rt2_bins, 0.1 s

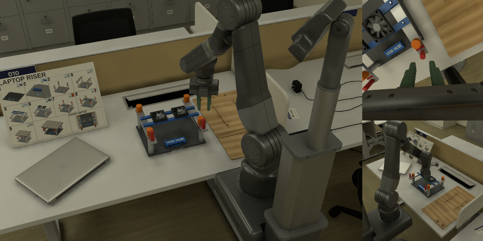R 453 56 212, 0 0 -100, -44 -90 0, 27. Base. Camera -843 581 1213, 75 -25 -61, -33 -94 -2

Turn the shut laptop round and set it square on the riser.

0 130 133 128 128 128 118 193 128 128 128
